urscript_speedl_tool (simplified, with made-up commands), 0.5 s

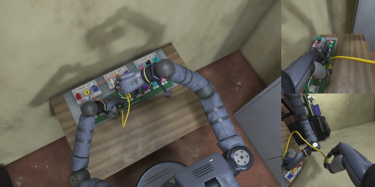R -60 1034 418, -54 78 31, -72 -24 -65, 4, tips 15 33 124, 15 60 126, 7 45 62, -10 43 55, -22 42 50. L -64 1324 404, 36 92 -19, -48 1 -88, 3, tips 15 -33 124, 16 -59 125, 7 -45 63, -10 -43 56, -22 -42 51. Base. Camera 1489, 2 94 35, 100 -3 0

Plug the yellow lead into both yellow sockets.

right: speedl(in_tool([0.040, -0.039, 0.073, 0.02, 0.62, 0.31]), a=5)
right: rq_move(255)
right: set_thumb([0.000, 0.000, 0.000])
right: set_index([0.000, 0.000, 0.000])
right: set_middle([0.000, 0.000, 0.000])
right: set_ring([0.000, 0.000, 0.000])
right: set_little([0.000, 0.000, 0.000])
left: speedl(in_tool([-0.041, -0.007, -0.074, 0.13, -0.01, -0.33]), a=5)
left: rq_move(255)
left: set_thumb([0.000, 0.000, 0.000])
left: set_index([0.000, 0.000, 0.000])
left: set_middle([0.000, 0.000, 0.000])
left: set_ring([0.000, 0.000, 0.000])
left: set_little([0.000, 0.000, 0.000])
set_base([0.000, 0.000, 0.000])
